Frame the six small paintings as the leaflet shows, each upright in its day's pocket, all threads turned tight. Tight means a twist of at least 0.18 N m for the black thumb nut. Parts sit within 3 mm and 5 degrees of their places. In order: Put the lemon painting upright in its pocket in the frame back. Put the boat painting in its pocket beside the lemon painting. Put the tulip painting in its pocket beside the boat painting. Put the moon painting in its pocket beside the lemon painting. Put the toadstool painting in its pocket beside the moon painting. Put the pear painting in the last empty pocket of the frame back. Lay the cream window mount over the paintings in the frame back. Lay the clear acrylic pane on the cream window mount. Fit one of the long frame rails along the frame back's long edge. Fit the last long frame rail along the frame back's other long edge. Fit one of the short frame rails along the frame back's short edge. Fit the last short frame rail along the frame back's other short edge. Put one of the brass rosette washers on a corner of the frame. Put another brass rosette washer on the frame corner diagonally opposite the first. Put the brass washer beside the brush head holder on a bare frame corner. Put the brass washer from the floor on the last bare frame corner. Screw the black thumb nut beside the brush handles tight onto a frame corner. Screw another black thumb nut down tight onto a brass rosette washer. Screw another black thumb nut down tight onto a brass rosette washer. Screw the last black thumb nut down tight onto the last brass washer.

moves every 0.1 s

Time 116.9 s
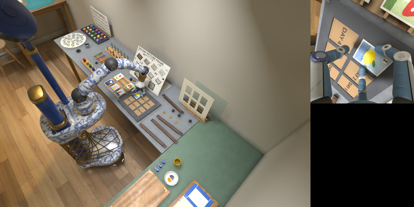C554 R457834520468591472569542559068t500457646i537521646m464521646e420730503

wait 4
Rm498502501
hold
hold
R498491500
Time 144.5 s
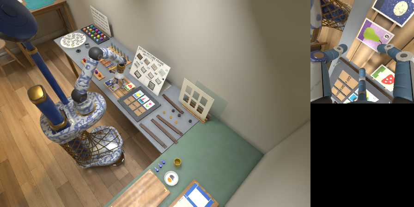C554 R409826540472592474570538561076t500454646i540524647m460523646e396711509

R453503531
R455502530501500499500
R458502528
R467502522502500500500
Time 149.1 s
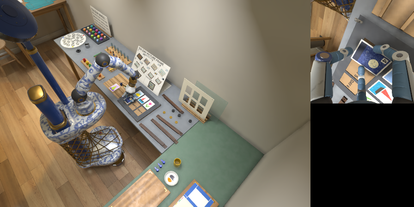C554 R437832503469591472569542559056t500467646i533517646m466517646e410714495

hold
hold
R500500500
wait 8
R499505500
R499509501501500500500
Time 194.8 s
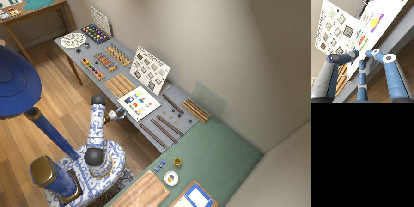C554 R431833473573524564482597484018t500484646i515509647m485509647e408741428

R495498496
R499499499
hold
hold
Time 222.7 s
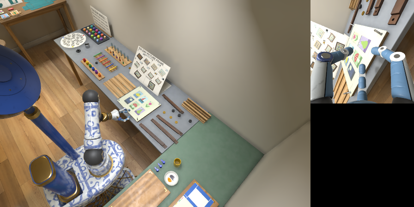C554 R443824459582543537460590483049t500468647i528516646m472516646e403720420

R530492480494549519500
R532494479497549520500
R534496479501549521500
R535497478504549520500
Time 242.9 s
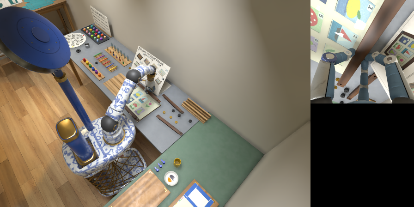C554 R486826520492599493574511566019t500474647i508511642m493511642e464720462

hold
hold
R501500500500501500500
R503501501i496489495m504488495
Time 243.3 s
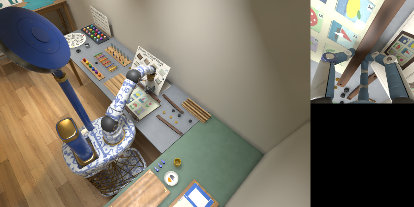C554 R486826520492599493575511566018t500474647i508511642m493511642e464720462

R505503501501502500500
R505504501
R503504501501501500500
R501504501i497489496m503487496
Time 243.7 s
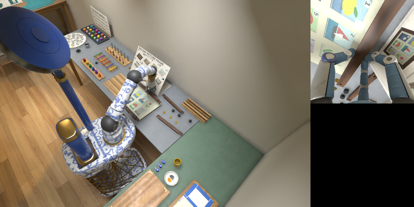C554 R488828520492599494576510564018t500474647i508511642m493511642e465722462

R500504500
R500505499
R501506500
R501506500
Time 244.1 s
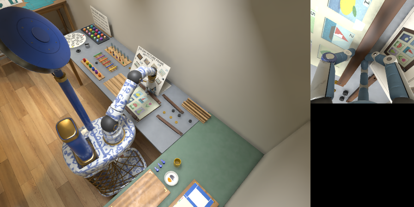C554 R488830521492599494576510564018t500474647i508511642m493511642e465723463

R500505500
R500505500
R500505500
R501505501
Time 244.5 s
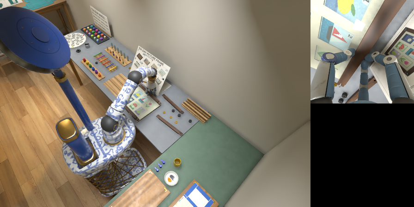C554 R488833521492599494576510564018t500474647i508511642m493511642e466724464

R500505500t500519492i498488496m502487496
R500505500
R500505500
R500505500
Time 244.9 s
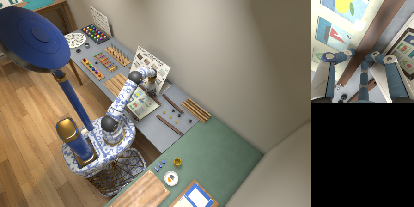C554 R488835521492599494576510564018t500474647i508510642m493510642e466726464

R500505500
Rm501486496
hold
hold
R500500500501500499500t500513495i498495498m502494498
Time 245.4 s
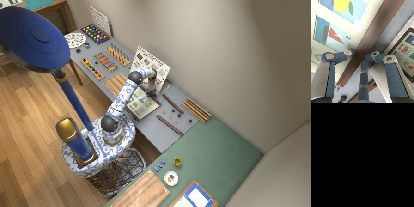C554 R488836521492599494576510564018t500474647i508510642m493510642e466726465

R500499499502500498500t500503499i500498500m500498500
R500499499503500497500t500499500i501500500m499500500
R500499500502500497500t500499500i501501500m499501500
R499499500502500497500t500499500i502501500m498501500
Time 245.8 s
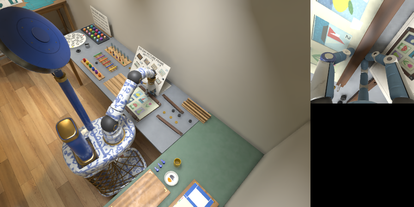C554 R489835521495600497576505565021t500471647i509511642m493511642e465724464

R499498500503500497500t500498500i503501500m497501500
R500498499503501497500t500495500i509503502m489504502
R500499499502501497500t500495499i512503503m486504503
Rt500499499i512503503m486503503
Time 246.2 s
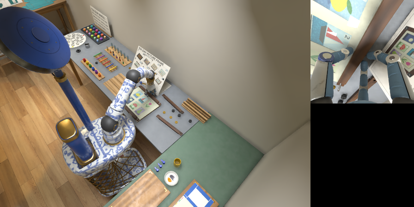C554 R489835521499600501577500564033t500467647i516513644m485514644e463721463

Rt500503499i509502502m491501502
Ri506501502m495500502
Rm497500501
R500498500t500498500i504502501m495502501
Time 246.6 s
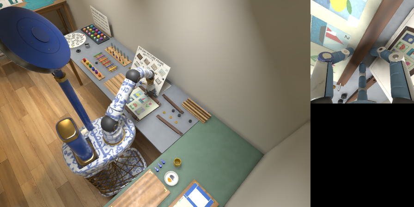C554 R488835521500600501577499564043t500470646i525515646m475515646e463721463

R500490500t500497500
R501480499i503501500
R507471497
R515467494i501500500
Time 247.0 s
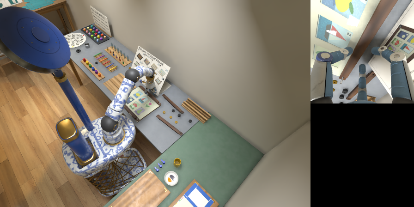C554 R489828520500600501577499564049t500467646i528516647m472517647e462717461

R527470490
R537476486
R544484484
R547491483
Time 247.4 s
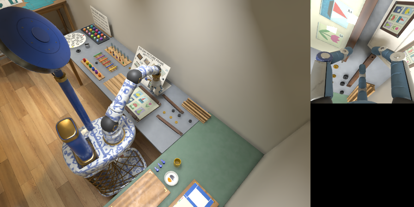C554 R504817515500600501577499564050t500467646i528516647m472517647e467714455

R548497482
R548501482
R548506482
R546512483
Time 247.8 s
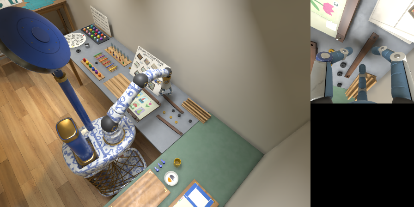C554 R521817509500600501577500564050t500467646i528516647m472517647e477720451

R539519485
R530524488
R518524493499500499500
R509520497
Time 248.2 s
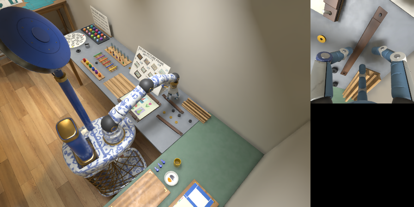C554 R537826502500600500577500564050t500467646i528516647m472517647e485730451

R502511499
hold
R500500500
hold
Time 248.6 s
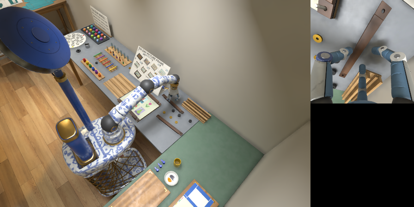C554 R537829502500600500577500564050t500467646i528516647m472517647e485732451

hold
R500507498
R501515497
R502520497
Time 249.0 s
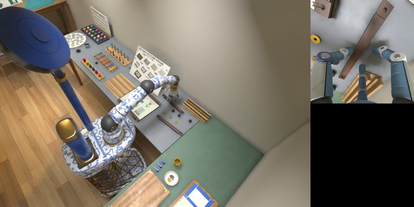C554 R538832502500600500577500564050t500467646i528516647m472517647e486733451

R502519497t500502500i497499500m503498500
R500518498t500508500i493496500m508495500
R500514499t500512500i489494500m511493500
R500508500499500501500t500512500i489494500m511493500
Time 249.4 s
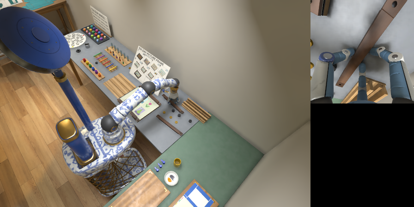C554 R538840501500600500577500564037t500473647i523514647m477513647e487738452

R500503500498500503500t500504500i495497500m505497500
R500503501498500503500t500507496i493494495m508494495
R500504501498500503500t500514492i486489490m517489489
R499503501498500504500t500520490i481486487m521486486
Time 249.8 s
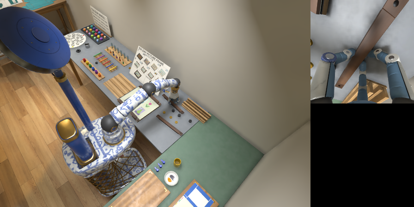C554 R538841501497600497577504564027t500474646i516512645m484512645e488742453

R499502500498500504500t500520490i486487490m515487490
R500501500498500503500t500522490i491486493m508486494
R500501500497500503500t500520491i496485495m503485496
hold
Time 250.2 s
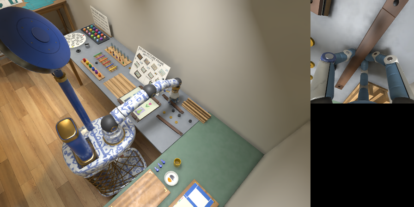C554 R538841501492599494577510563019t500475646i509511642m492511642e489747454

Rt500521491i497484496m502484496
Rt500520491i490488492m510488492
hold
hold
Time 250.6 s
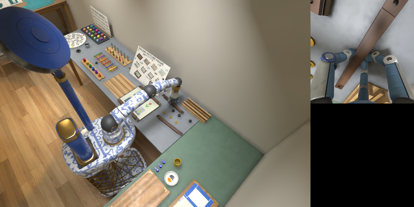C554 R538841501491599493577511563018t500474646i508511642m493511642e489748454

R500490500
R499476500500499500500
R496462499500494500500
R492453497500488500500
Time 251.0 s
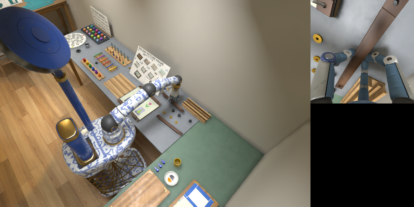C554 R538833501492599493574511566018t500475646i507511642m494511641e488742453

R484449497500484500500
R476448498500482500500
R467452499500481500500
R460457500499481501500
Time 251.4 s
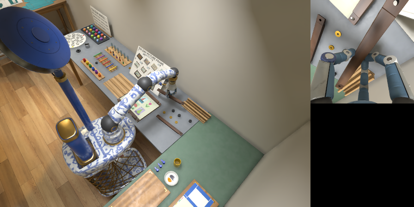C554 R528812500494599492556510582018t500475646i507511642m494511641e481722449

R455463501499482501500
R451468503499482500500e475465488
R447474505500482500500e474469489
R446479506500482501500e473473492
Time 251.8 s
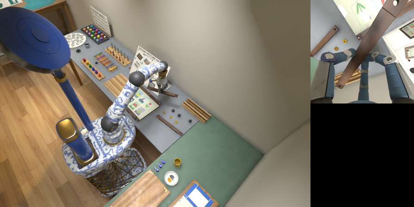C554 R511800501497599490536511593018t500475646i507511642m494511641e469706444

R444484507499481501500e474478495
R443487509499481501500
R443491510499482501500
R443495511500482500500
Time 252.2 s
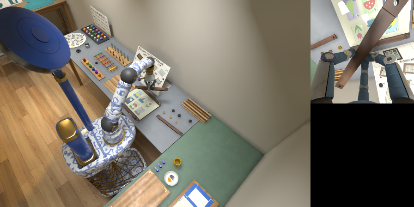C554 R485793504500599489506511599018t500475646i507511642m494511641e459698442

R443499513500482500500
R444502514500482501500
R445507515499482501500
R446512517500482500500
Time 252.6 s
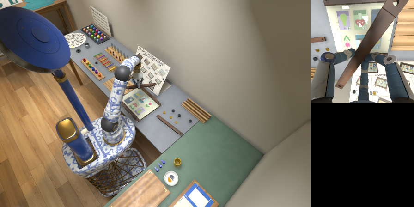C554 R462794510503599489480512597018t500475646i507511642m494511641e451696445

R448519518500482500500
R452525519500482501500
R460533519500482501500
R467540518501482500500
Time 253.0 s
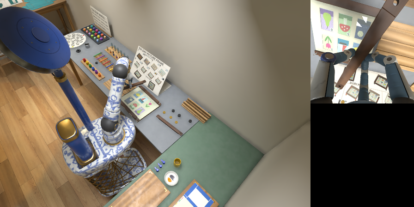C554 R442805518506599489455512589018t500475646i507511642m494511641e446702455

R478545514501483500500
R488546510501485500500
R496538506501489500500
R500527503501493500500
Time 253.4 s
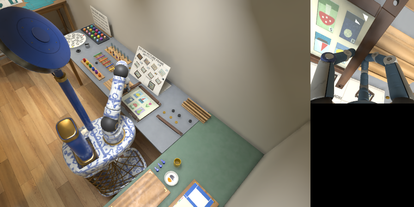C554 R435823523508599491437512577018t500475646i507511642m494511641e444712465

R501514501
R501505500500499500500
hold
hold
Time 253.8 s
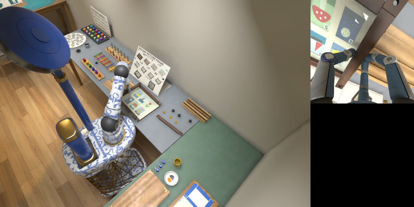C554 R436826523508599491435512575018t500475646i507511642m494511641e445714467

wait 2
R501501500
R502503502501500501500
R502504503
R502504503
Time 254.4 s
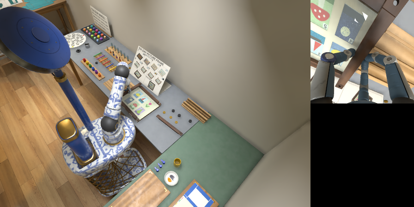C554 R436828524508599492435511575018t500475646i507511642m494511641e445715467

R501504502
R501504502501500500500
R501505501
R501505500
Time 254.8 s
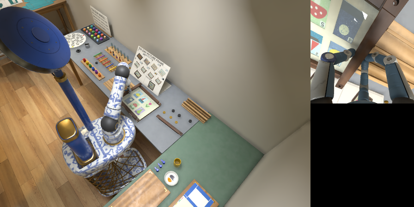C554 R437830525507599493435510575018t500475646i507511642m494511641e446716468

R500505500
R500505500
R499505500
R499505500
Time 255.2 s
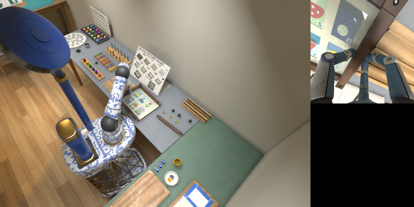C554 R437832525508599493435510575018t500475646i507511641m494511641e446717469

R499505501
R500505500
R500505500
R500505500
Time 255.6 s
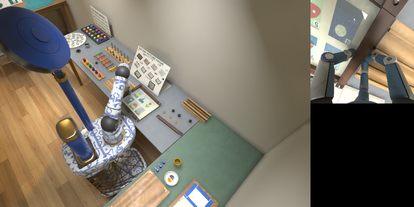C554 R436834525507599493435510575018t500475646i507511641m494511641e445719470

R500505500
R499505500
R499505500
hold
